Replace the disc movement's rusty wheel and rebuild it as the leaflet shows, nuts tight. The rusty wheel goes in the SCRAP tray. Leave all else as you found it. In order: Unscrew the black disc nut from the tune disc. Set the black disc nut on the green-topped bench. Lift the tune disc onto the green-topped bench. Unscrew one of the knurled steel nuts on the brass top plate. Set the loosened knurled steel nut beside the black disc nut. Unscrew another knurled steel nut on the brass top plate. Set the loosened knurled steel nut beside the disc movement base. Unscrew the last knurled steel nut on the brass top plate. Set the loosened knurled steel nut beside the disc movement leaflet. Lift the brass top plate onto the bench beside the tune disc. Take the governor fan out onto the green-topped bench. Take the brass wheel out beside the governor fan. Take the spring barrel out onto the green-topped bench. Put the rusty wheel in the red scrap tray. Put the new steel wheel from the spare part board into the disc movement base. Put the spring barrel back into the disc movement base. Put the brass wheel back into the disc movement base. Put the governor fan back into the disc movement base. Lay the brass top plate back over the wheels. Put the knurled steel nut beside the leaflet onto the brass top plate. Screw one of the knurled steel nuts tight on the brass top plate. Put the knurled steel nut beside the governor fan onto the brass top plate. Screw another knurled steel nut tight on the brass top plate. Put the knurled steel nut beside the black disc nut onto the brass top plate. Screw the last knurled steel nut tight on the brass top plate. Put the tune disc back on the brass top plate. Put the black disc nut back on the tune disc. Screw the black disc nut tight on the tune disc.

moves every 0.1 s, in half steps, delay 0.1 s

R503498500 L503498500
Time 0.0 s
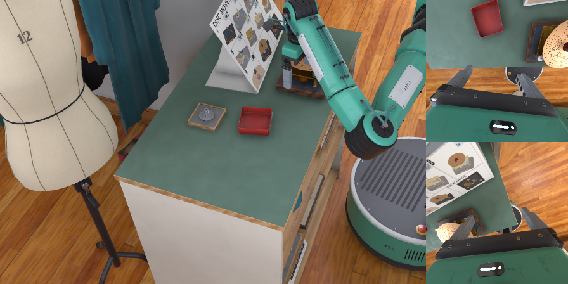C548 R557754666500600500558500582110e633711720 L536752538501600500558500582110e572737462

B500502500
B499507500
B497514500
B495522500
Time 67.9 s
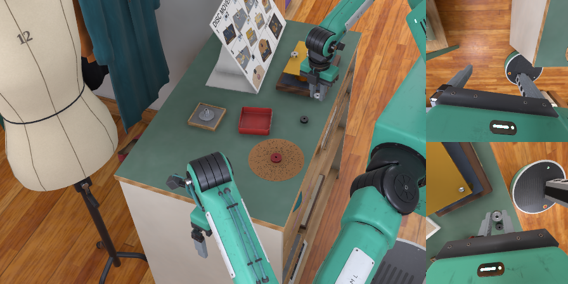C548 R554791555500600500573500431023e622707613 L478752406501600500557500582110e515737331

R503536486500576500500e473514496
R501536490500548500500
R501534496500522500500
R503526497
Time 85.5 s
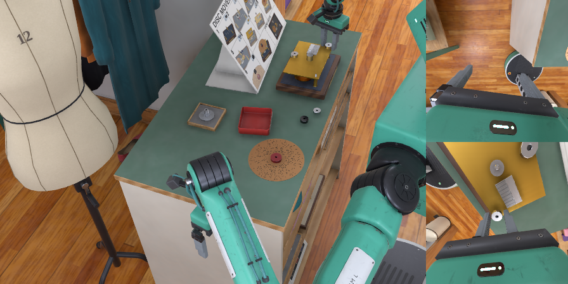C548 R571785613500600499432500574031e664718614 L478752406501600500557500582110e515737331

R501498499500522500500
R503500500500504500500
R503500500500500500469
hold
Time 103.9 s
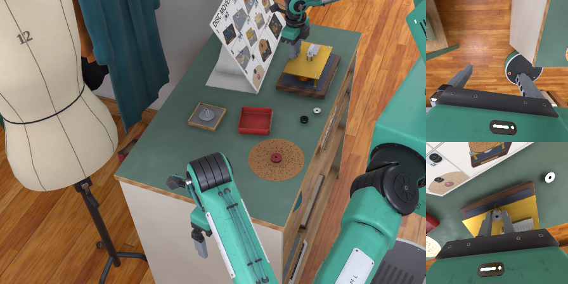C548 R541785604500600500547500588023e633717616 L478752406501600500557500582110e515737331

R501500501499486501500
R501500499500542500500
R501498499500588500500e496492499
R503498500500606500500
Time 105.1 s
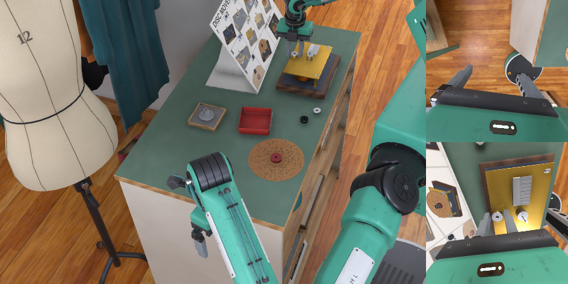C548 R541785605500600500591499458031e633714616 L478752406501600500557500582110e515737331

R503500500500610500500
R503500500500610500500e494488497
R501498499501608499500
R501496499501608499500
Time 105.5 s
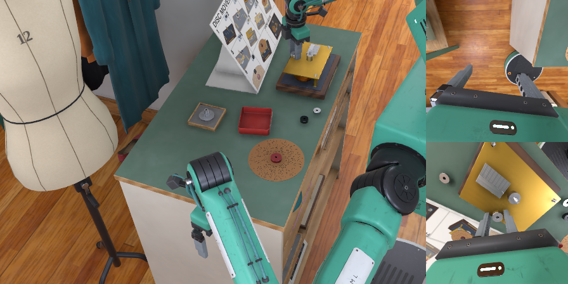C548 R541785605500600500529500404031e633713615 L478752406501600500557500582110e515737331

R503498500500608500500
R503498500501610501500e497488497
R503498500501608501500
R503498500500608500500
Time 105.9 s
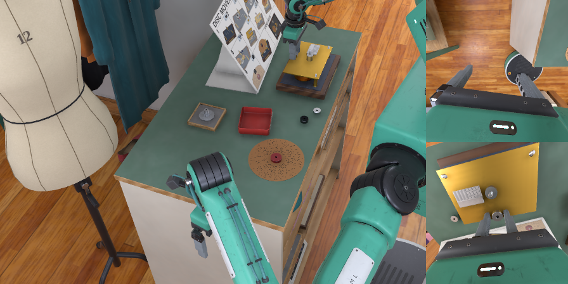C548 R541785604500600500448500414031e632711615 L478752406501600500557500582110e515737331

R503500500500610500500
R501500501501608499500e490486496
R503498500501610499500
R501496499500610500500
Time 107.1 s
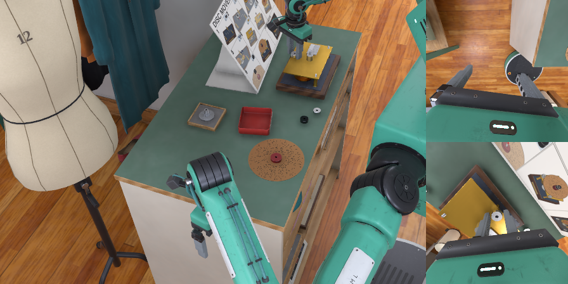C548 R541785604500600500439500580031e631706614 L478752406501600500557500582110e515737331

hold
hold
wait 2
R501498501500454500500e494502500
R501498501500408500500
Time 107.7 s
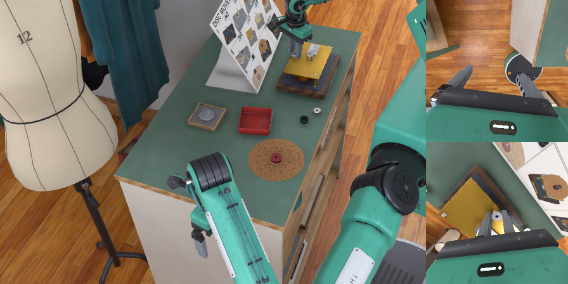C548 R541785604500600500439500579023e631706614 L478752406501600500557500582110e515737331

R503498500500392500500e497510503
R503498500499392501500
R503498500499390501500
R503498500500390500500e499508501
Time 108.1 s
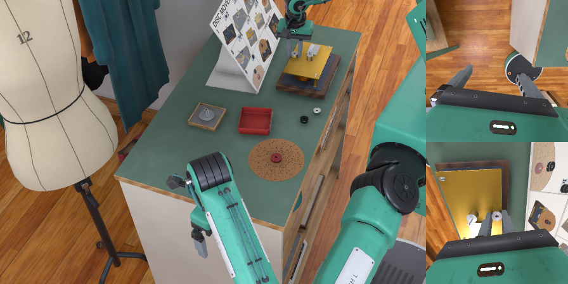C548 R541785605500600500401500516023e632708614 L478752406501600500557500582110e515737331

R503498500500390500500
R503498500499392501500
R503498500499392501500e499508501
R504498499499390501500
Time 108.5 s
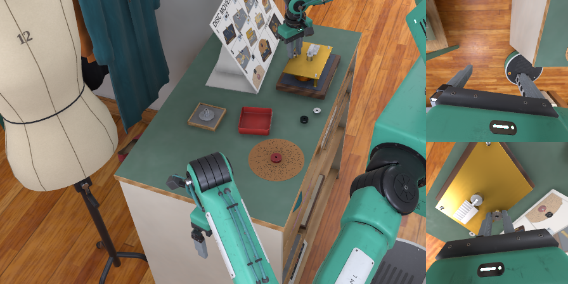C548 R541785605500600500422500438023e632710615 L478752406501600500557500582110e515737331

R506498500499390501500
R504498501499392501500e500512503
R504498501497392500500
R504498501497390500500e499506501
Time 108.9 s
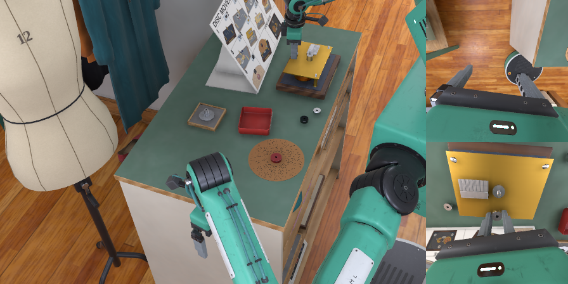C548 R541785604500600501494501400023e632712615 L477752406501600500557500582110e515737331

R504498501499390501500
R506498503500392500500
R506498503500392500500e499508501
R506498503500392500500
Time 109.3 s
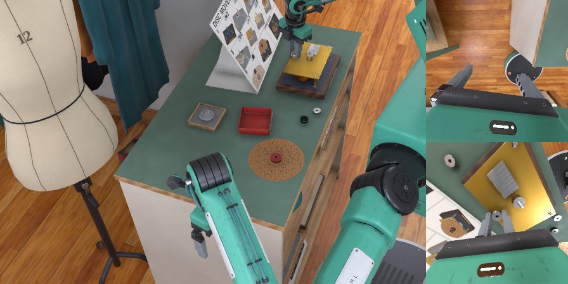C548 R541785604500600500570500429023e633714616 L478752406501600500557500582110e515737331

R504498504500392500500
R504498504500392500500e494504500
R504498504500392500500
R503498503500390500500
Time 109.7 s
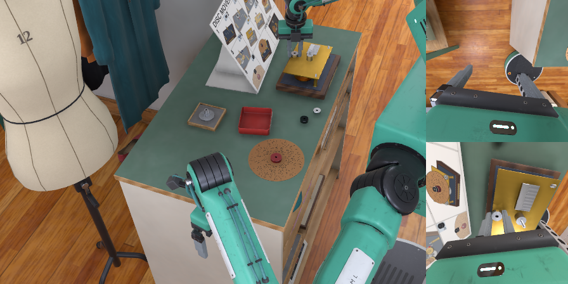C548 R541785604500600500600500504023e633715616 L478752406501600500557500582110e515737331

R503498503500392500500e494504500
R503498503500392500500
R503498503500390500500
R503498503500396500510
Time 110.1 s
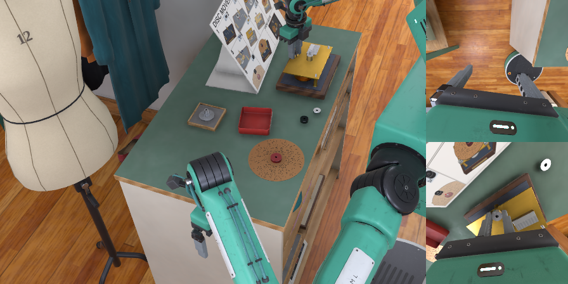C548 R541785604500600500565500576023e633717616 L478752406501600500557500582110e515737331

R503498503499438499508e497500500
R501500501499478499500
hold
R503498500500508500500
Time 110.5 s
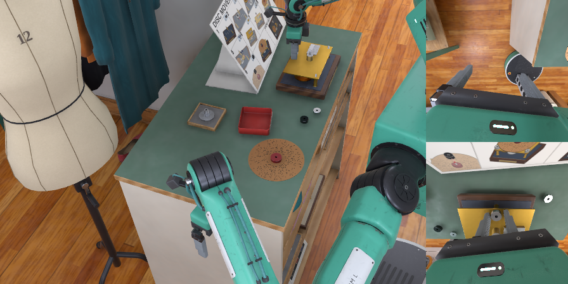C548 R541785605501600500520500598031e633717616 L478752407501600500557500582110e515737331

R503498500501548501500
R503498500501588501500
R503498500500606500500e496492499
R503500500500610500500
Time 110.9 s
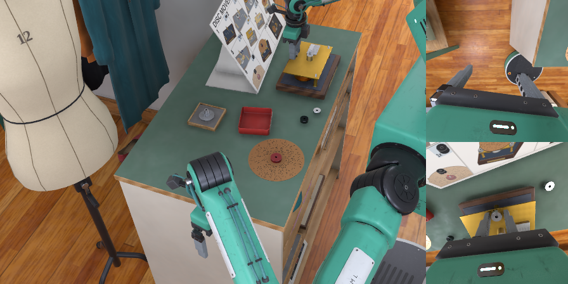C548 R541785605500600500552500585031e633718616 L478752406501600500557500582110e515737331

R501498499500610500500
R501498499500608500500e499492499
R501498501500610500500
R503498500500608500500
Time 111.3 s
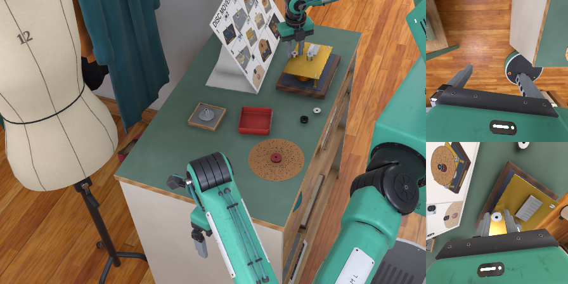C548 R541785605500600500598500518031e633716616 L478752406501600500557500582110e515737331

R503498500501608499500e496492499
R501498499501608499500
R501498499501608501500e494490497
R503500500501608501500
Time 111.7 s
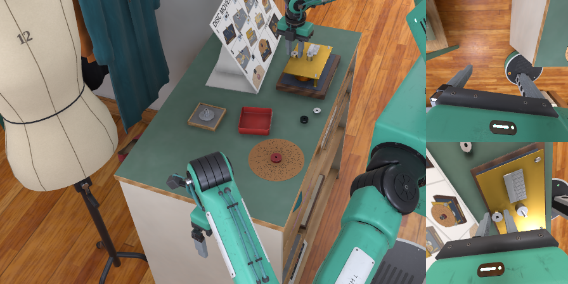C548 R541785605500600500579499439031e632714616 L478752406501600500557500582110e515737331

R503498500500610500500
R503498500500608500500e494488497
R503498500501610499500
R501498499501610499500
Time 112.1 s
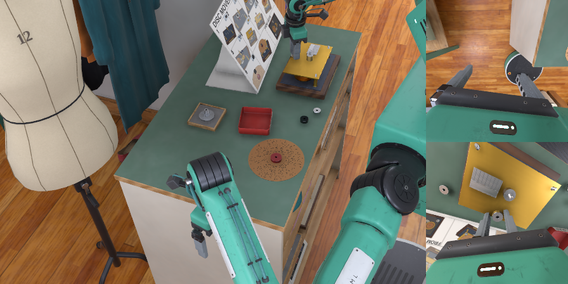C548 R541785605500600500509500400031e633712615 L478752406501600500557500582110e515737331

R501498499501608501500
R503498500501608501500e494490497
R503498500500608500500
R503498500500608500500
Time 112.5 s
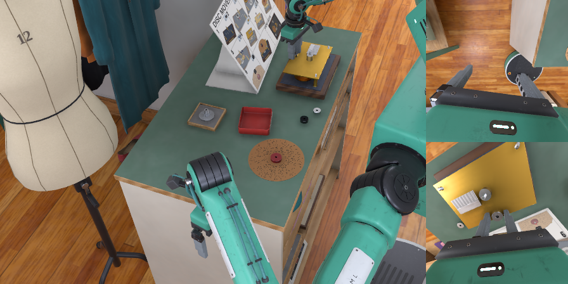C548 R541785604500600500432500427031e632710615 L478752406501600500557500582110e515737331

R503500500501610499500e494490497
R503500500501610499500
R501498499500610500500e493486496
R501498499500608500500
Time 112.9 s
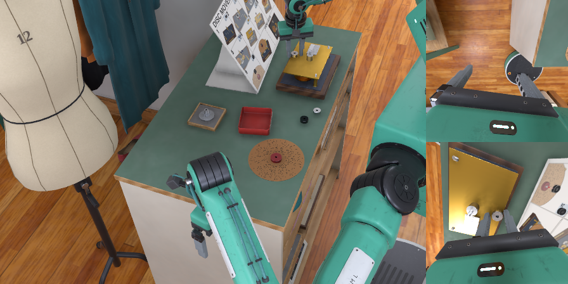C548 R541785605500600500400500502031e632708614 L478752406501600500557500582110e515737331

R503498500500610500500
R503498500500600500500e493488496
R503500500500562500500
R503498500500522500500
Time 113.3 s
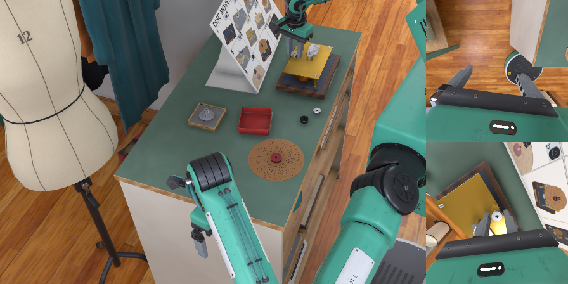C548 R541785604500600500432500573031e631705614 L478752406501600500557500582110e515737331

R503498500
R501498501500500500469
hold
hold
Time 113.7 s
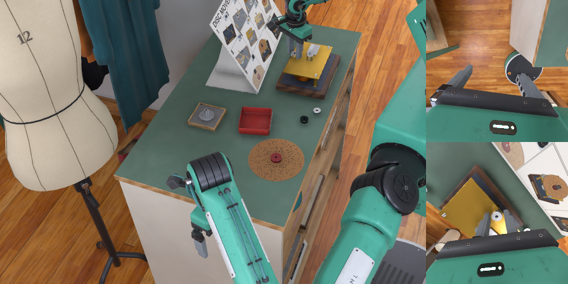C548 R541785605500600500439500580025e631705613 L478752406501600500557500582110e515737331

hold
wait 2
R503498500500454500500
R501498501500406500500
R503498500500390500500
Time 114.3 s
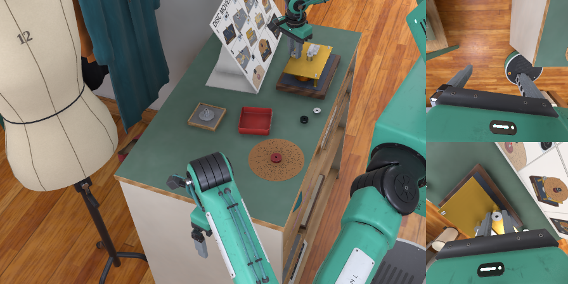C548 R541785604500600500429500571023e631706614 L478752406501600500557500582110e515737331

R503498500499392501500e500508503
R503498500499392501500
R503498500499392501500
R503498500499390501500e499508501
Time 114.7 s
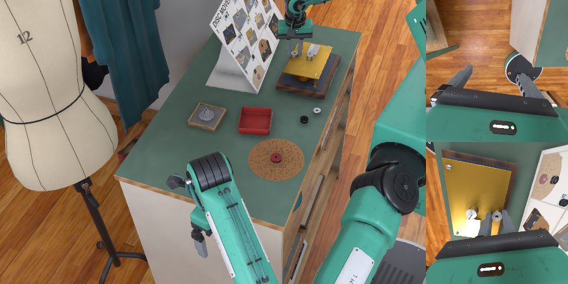C548 R541785604500600500400500496023e631708614 L478752406501600500557500582110e515737331

R503498500499392501500
R503498500499390501500
R503498500499390501500
R504498501499390501500e503512503
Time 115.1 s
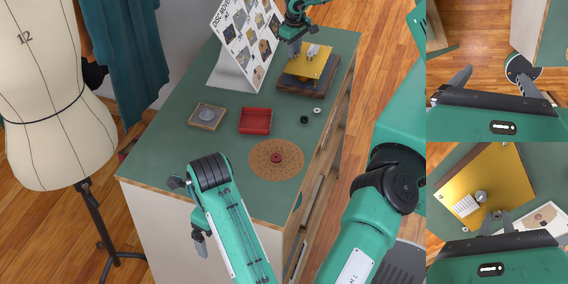C548 R541785604501600500436501423023e632710615 L478752406501600500557500582110e515737331

R504498501499390501500
R504498501499392501500e501506501
R504498501497392500500
R504498501497390500500
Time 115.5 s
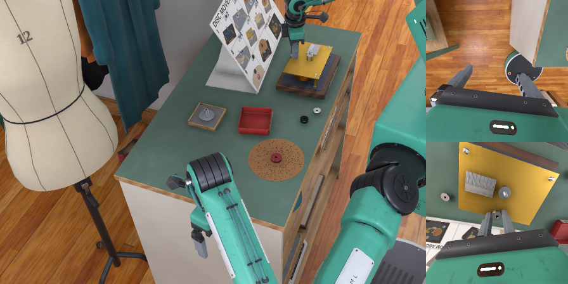C548 R541785604500600501515501401023e632712615 L478752406501600500557500582110e515737331

R504498501497390500500e499508501
R504498501497392500500
R504498501500392500500
R503498503500390500500e499508501
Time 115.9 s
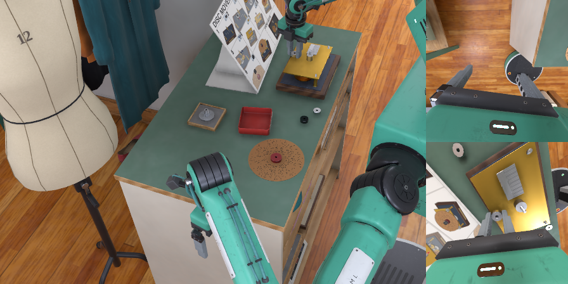C548 R541785604500600500583500444023e633714616 L478752406501600500557500582110e515737331

R503498503500392500500
R503498503500390500500e497502500
R503498503500392500500
R503498503500390500500
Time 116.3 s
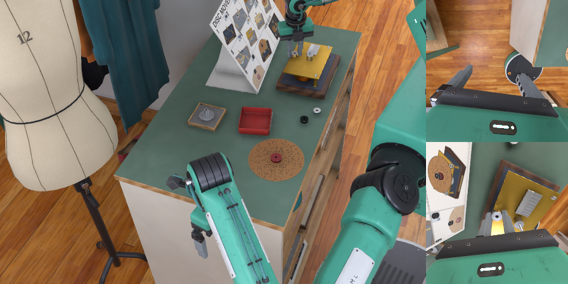C548 R541785604500600500597500524023e633716616 L478752406501600500557500582110e515737331

R503498503500392500500e499508501
R503498503499390501500
R503498503499400501510e497502500
R503498503500438500507
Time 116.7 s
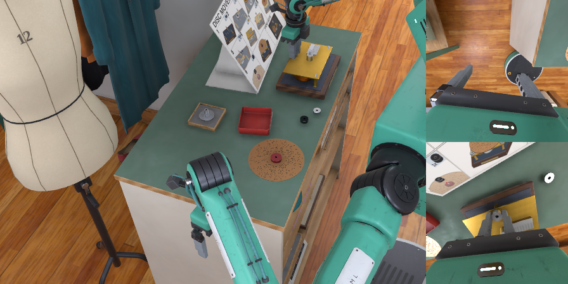C548 R541785604500600500547500588023e633718616 L478752406501600500557500582110e515737331

R501500501500478500500
hold
R501498499500508500500
R503498500500542500500
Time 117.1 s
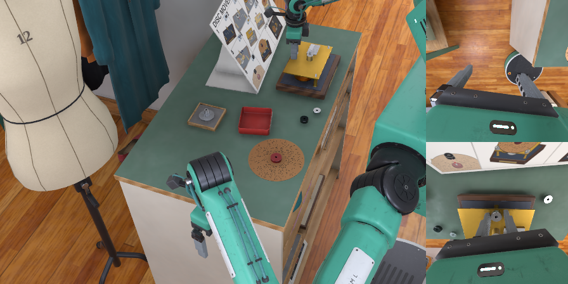C548 R541785605500600500521500598030e633717616 L478752406501600500557500582110e515737331

R503498500500580500500
R503498500500598500500e496494499
R503498500500600500500
R501498499500600500500
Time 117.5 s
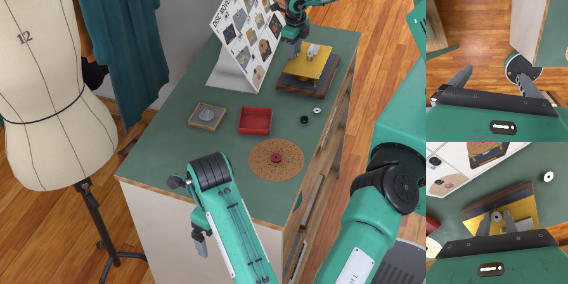C548 R541785605500600500566500575030e633717616 L478752406501600500557500582110e515737331

R501498499500600500500e496492499
R503498500500600500500
R503498500501600501500
R503500500501600499500e496494499
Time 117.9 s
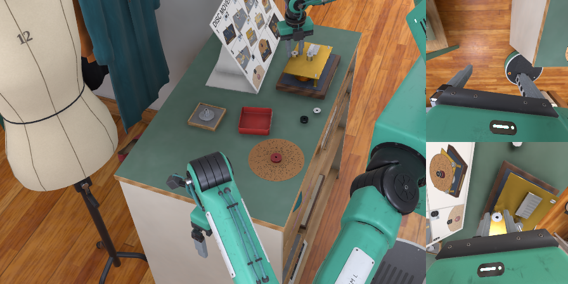C548 R541784605500600499600500509030e633715616 L478752406501600500557500582110e515737331

R501498499500598500500
R501498499500600500500
R503498500500600500500e494488497
R503500500501600499500
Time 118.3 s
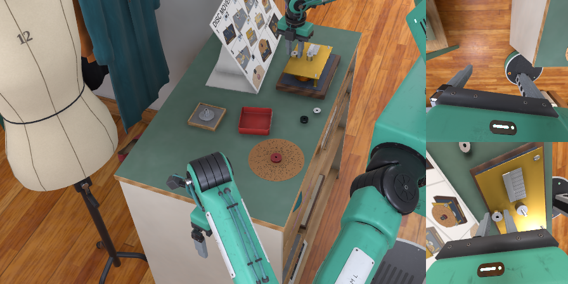C548 R541785604500600500578500438030e633715616 L478752406501600500557500582110e515737331

R501498499503600500500
R503498500501598501500
R503498500500600500500
R503498500500600500500e494490497
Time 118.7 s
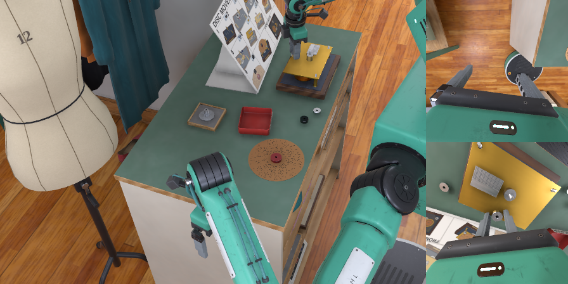C548 R541785604500600500514500401030e633713615 L478752406501600500557500582110e515737331

R503498500500600500500
R503498500500600500500
R503498500501592499500e492490497
R501498499501556499500
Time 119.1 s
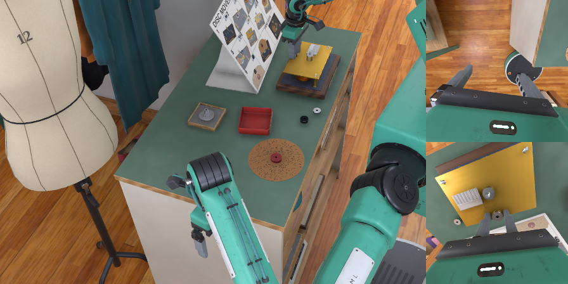C548 R541785605500600500441500419030e633711615 L478752406501600500557500582110e515737331

R500500500500520500500
R503500500
R503498500500500500469
R503498500
